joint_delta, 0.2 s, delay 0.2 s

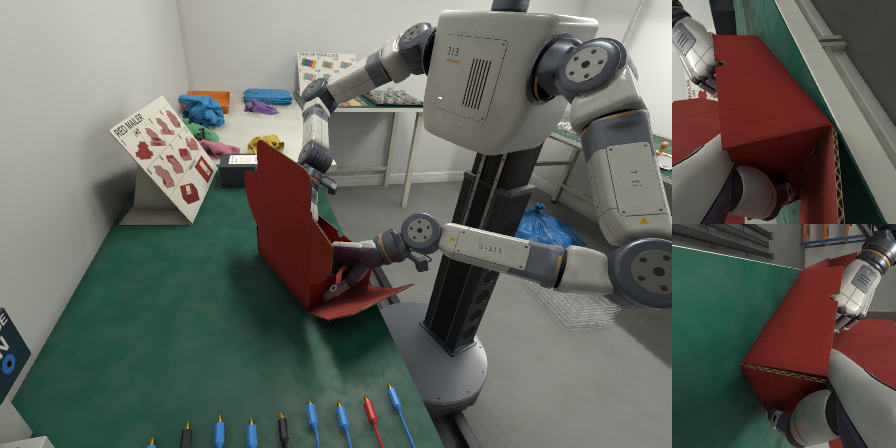R joints 44 49 -81 111 19 -27 -21, 512 -101 24, 72 -3 -69, -1 100 -5, 7, tips 18 38 123, 21 59 124, 4 60 124, -13 61 121, -28 61 109. L joints 24 44 -61 113 3 -37 -21, 514 116 24, 77 18 -62, -17 98 7, 0, tips 14 -41 124, 20 -53 125, 5 -51 125, -12 -50 120, -27 -50 108. Torso joints 731. Base. Camera 773 556 496, -45 -73 -52, -87 49 6

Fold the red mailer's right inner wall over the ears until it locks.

R462488512464444540508493t498507497i500498500m500501500r500500499l500500500 L498496499489495506499500t504464480i499521489m499514491r501503499 T498 B500500500
